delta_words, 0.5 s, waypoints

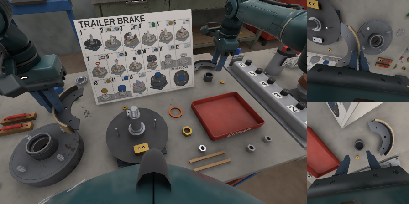R 265 361 533, -1 100 -1, 0 1 100, 50. L -239 276 231, 0 100 0, -97 0 -24, 7. Base. Camera 451, 0 75 66, 100 0 0

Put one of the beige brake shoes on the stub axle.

R right 0 tipaway 0 L right 42 up 17 near 27 cw 14 close 7 B500500500
